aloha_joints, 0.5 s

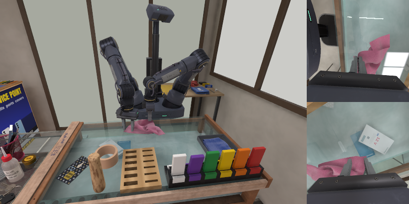R joints -4 28 3 109 -29 50 -137, 433 -187 943, 0 0 -100, -27 -96 0, 37. L joints -15 49 40 99 -47 67 -13, 371 -63 967, 0 0 -100, 100 0 0, 2. Torso joints 532. Base. Camera 1122 -107 1405, -91 8 -40, 8 100 2
[-0.253, 0.854, 0.699, 1.736, -0.820, 1.166, -0.223, 0.02, -0.070, 0.486, 0.056, 1.894, -0.501, 0.869, -2.399, 0.34, 0.532, 0.000, 0.000, 0.000]

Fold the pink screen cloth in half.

[-0.253, 0.854, 0.699, 1.736, -0.821, 1.166, -0.223, 0.04, -0.065, 0.503, 0.050, 1.901, -0.510, 0.844, -2.393, 0.34, 0.532, 0.000, 0.000, 0.000]
